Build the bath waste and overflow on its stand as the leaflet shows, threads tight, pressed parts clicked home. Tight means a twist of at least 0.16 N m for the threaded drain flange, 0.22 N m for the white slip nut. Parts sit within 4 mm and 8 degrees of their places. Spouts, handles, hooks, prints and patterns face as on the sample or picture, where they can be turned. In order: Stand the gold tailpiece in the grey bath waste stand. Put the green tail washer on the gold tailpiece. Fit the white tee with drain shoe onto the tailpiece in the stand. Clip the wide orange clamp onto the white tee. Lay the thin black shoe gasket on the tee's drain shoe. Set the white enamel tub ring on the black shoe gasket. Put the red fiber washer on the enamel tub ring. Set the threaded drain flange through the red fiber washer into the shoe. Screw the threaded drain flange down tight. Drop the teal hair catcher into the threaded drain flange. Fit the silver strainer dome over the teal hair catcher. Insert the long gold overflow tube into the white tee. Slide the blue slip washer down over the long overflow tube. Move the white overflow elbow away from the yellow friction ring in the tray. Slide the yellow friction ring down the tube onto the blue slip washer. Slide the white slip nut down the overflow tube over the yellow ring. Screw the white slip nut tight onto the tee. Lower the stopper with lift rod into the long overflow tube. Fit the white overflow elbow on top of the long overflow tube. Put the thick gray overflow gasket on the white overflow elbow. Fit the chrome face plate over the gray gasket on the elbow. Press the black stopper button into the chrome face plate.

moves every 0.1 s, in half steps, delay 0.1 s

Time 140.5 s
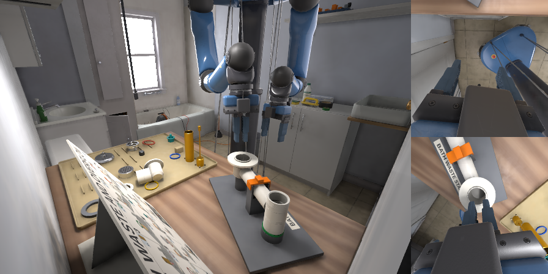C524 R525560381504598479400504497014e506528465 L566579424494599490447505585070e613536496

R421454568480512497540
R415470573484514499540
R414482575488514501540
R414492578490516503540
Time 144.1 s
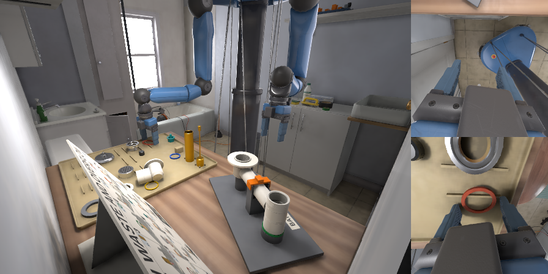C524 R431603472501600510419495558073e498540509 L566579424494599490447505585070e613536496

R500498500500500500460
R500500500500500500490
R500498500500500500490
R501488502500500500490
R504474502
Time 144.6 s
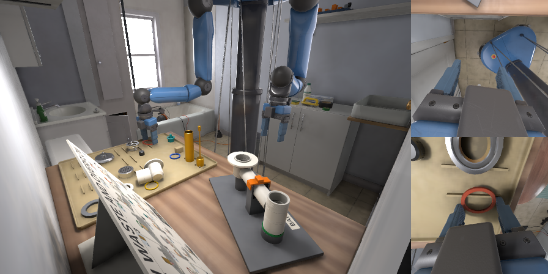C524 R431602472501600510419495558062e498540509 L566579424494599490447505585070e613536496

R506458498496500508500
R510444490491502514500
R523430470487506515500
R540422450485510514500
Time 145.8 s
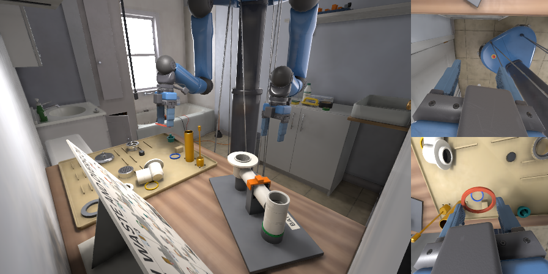C524 R461568435495598482434511574062e499540513 L566579424494599490447505585070e613536496

R578480408487520477500
R578480408493518475500
R579484409499518476500
R579488409502518476500
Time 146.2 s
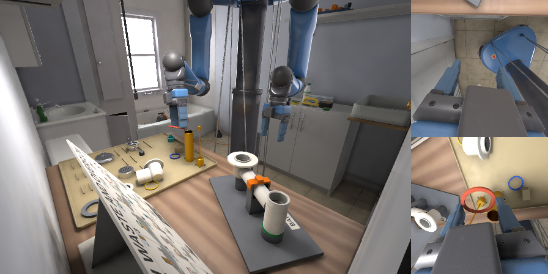C524 R478563415508596475449526582062e494540502 L566579424494599490447505585070e613536496

R579490409506518478500
R581492411513516480500
R581496411514514482500
R579500412512514486500
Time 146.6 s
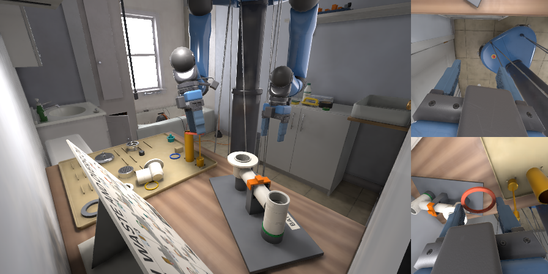C524 R496562396520596480464526589062e493537484 L566579424494599490447505585070e613536496

R577504413514512489500
R576508415520512490500
R571516421522510493500
R562522433523508497500
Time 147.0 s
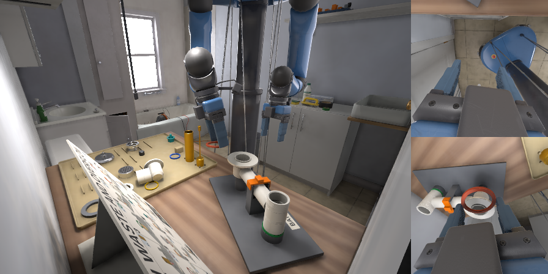C524 R513563377526596491474516595062e496528463 L566579424494599490447505585070e613536496

R540518457523506500500
R518510481520504503500
R506504495511502502500
hold
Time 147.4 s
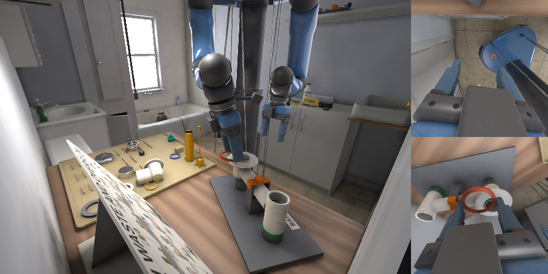C524 R520567369525597505478501597062e500516447 L566579424494599490447505585070e613536496

hold
hold
R512502509
R523506520
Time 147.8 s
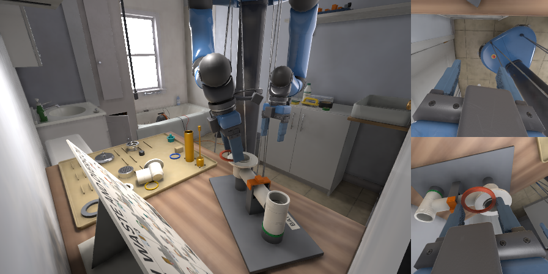C524 R520567370525597505478500598062e500515446 L566579424494599490447505585070e613536496

R534512532
R541514537
R537512535
R528512527
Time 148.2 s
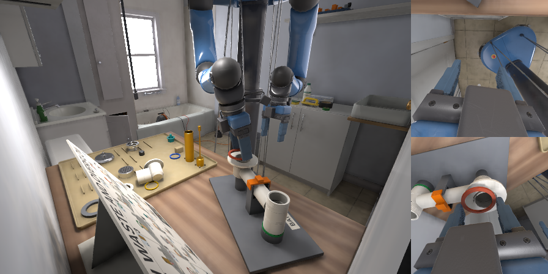C524 R528569376525597505478500598062e503520451 L566579424494599490447505585070e613536496

R515518516
R506522505
R500520500
R500514500
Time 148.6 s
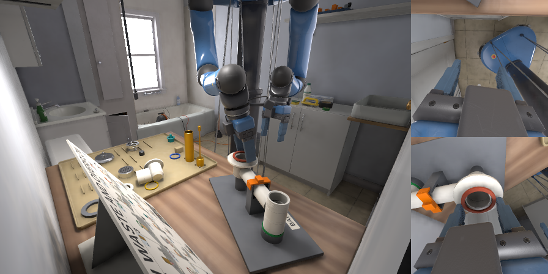C524 R531574379525597506478500598062e504523455 L566579424494599490447505585070e613536496

hold
hold
R500502500
R499500498500500500510
hold
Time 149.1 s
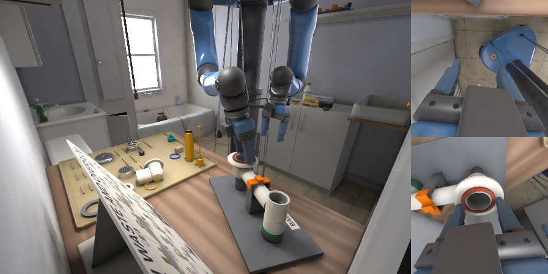C524 R531574379525597505478500598062e504522455 L566579424494599490447505585070e613536496

hold
hold
hold
R500498500
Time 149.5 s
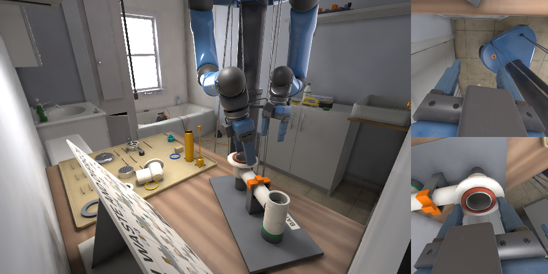C524 R531574379525597506478500598072e504522455 L566579424494599490447505585070e613536496

R500496500
R498484501497500500500
R496468501492498499500
R486454505478494497500
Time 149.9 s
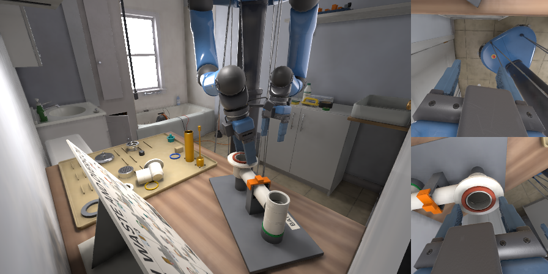C524 R531573379525597505478501598072e504523455 L566579424494599490447505585070e613536496

R472446513464490495500
R446440528463486498500
R423440544467484503500
R410452553472480509500
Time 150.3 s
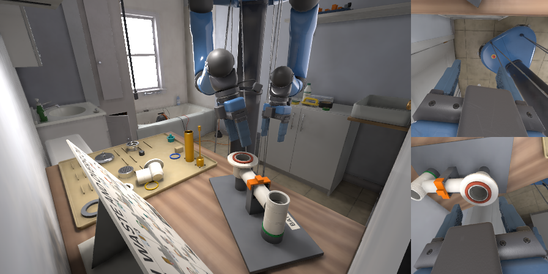C524 R524561382528595485471523593072e500530467 L566579424494599490447505585070e613536496

R404466558474478515500
R399478559475476519500
R398488560477474525500
R397494563482470529500
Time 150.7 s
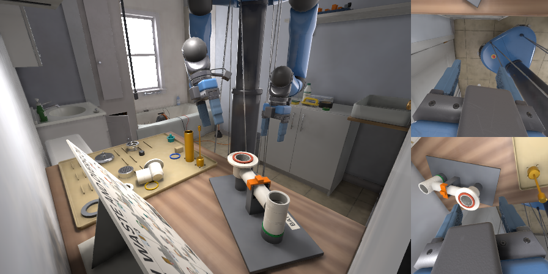C524 R503553395522592468454539580072e494537484 L566579424494599490447505585070e613536496

R396500564487468532500
R396508564492468536500
R396512564498468537500
R394518566503466538500
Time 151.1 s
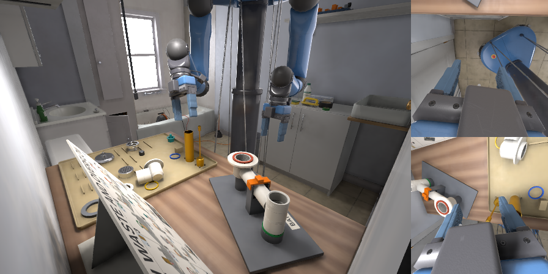C524 R481552409509592461428533561072e493539498 L566579424494599490447505585070e613536496

R395524567509464538500
R398528568515464533500
R398532568519466528500
R401538568519468525500
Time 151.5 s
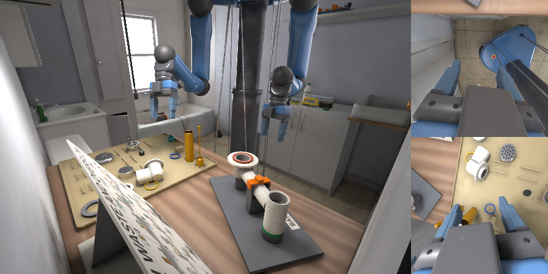C524 R458557423494594467409508540072e494540505 L566579424494599490447505585070e613536496

R402542567520470523500
R406548564521472517500
R409556562522472509500
R413564561522476503500
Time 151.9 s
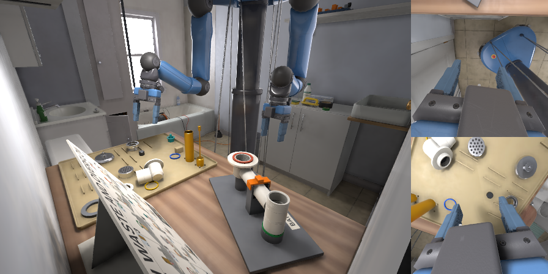C524 R436566438485596478402489517072e494540506 L566579424494599490447505585070e613536496

R421572558520478500500
R435576550519480495500
R449576542518484491500
R467558530516490485500
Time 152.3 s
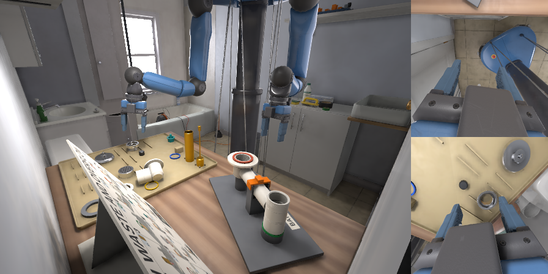C524 R420582450489599490401489498072e489539502 L566579424494599490447505585070e613536496

R485534517515494483500
R495514506
R500504503503500498500
hold
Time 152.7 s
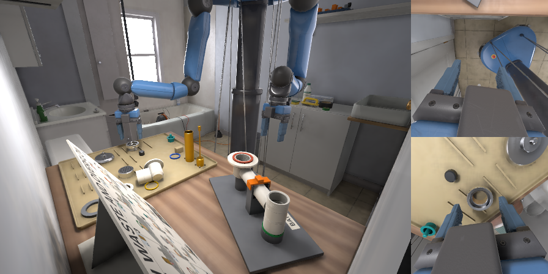C524 R415590454500600500400500491072e482538498 L566579424494599490447505585070e613536496

hold
R500514500
R499528498
R497532500
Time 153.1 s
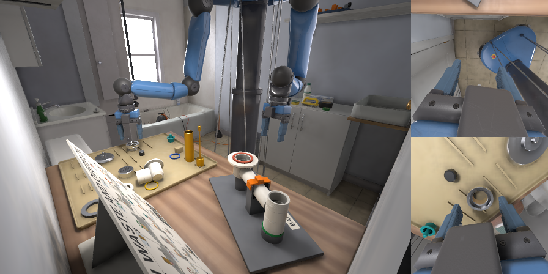C524 R415592455500600500400500492072e482538498 L566579424494599490447505585070e613536496

R498530501
R501522502
R503514500500500500460
R500508500500500500460
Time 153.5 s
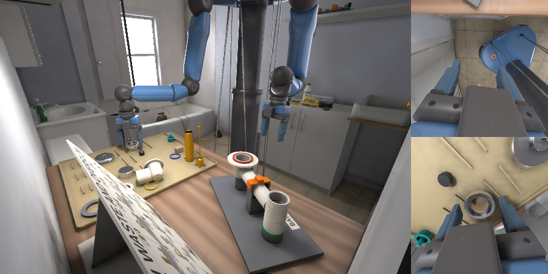C524 R415598455500600500400500492072e482538498 L566579424494599490447505585070e613536496

R500502500498500501460
hold
R500498500500500500460
R500498500502500499460
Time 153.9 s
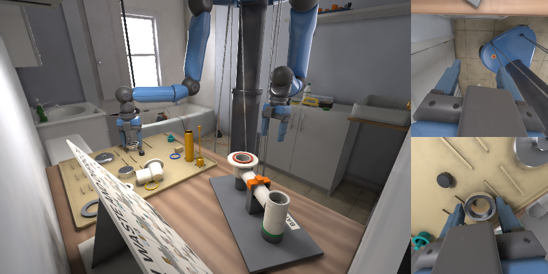C524 R415599455499600500400499492057e482538499 L566579424494599490447505585070e613536496

R500496500500500500490
R500486500500500500490
R500472500498498501490
R504454495495496506500
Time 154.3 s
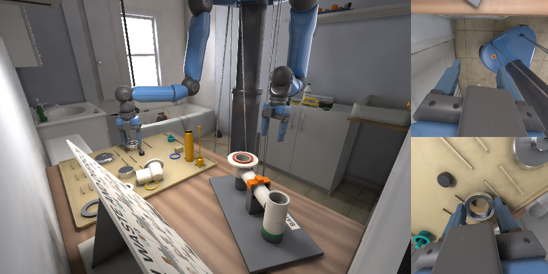C524 R415598455500600500400500492056e482538498 L566579424494599490447505585070e613536496

R513438488493496510500
R534428472493490510500
R557426459492484509500
R570432449492482509500
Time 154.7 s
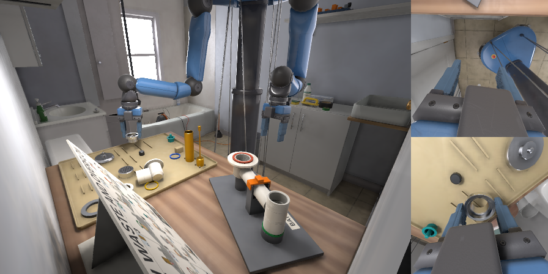C524 R418585451493600495401493487056e486539501 L566579424494599490447505585070e613536496

R578440443490480507500
R584450439491476504500
R587458436491472504500
R589466435492470503500
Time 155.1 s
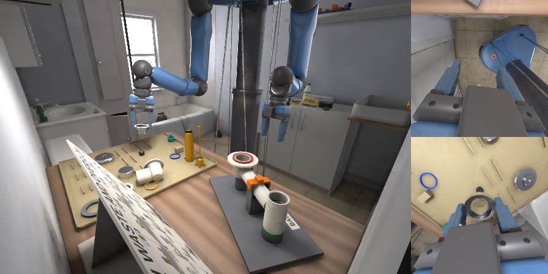C524 R435571439488598487405485472056e492540503 L566579424494599490447505585070e613536496

R590468434494468502500
R592472433492466503500
R594476431491462504500
R595478433492460503500
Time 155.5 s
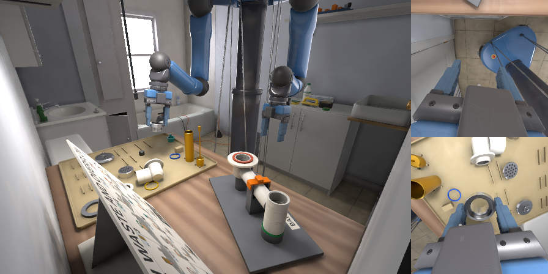C524 R455564425489597479415480451056e493540503 L566579424494599490447505585070e613536496

R595480433496460501500
R595484433498460501500
R595486433498460501500
R596490435500462500500
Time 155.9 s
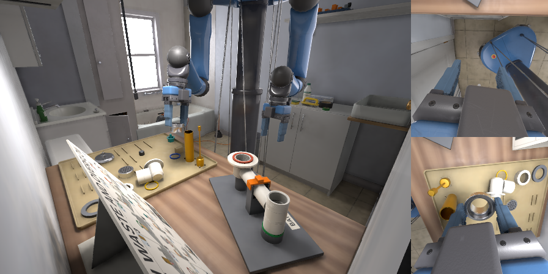C524 R476560410494596473434476429056e494539496 L566579424494599490447505585070e613536496

R598492433501464502500
R598494433504466502500
R597496436507468502500
R596498437508470501500
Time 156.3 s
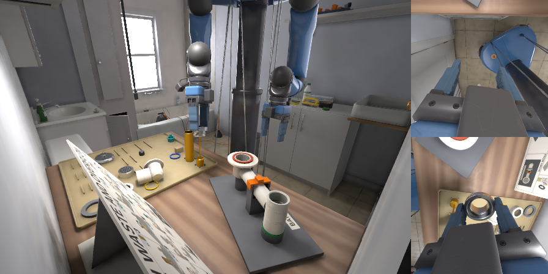C524 R498558395500597474456477413056e496536483 L566579424494599490447505585070e613536496

R594500436508474501500
R594506436510476500500
R594510439511478502500
R588516443512482503500
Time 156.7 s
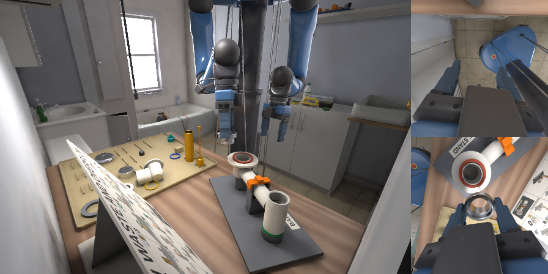C524 R519559382503598482476483405056e504529466 L566579424494599490447505585070e613536496

R575520450516486505500
R550516470519490505500
R523510487518494504500
R506504498511498502500
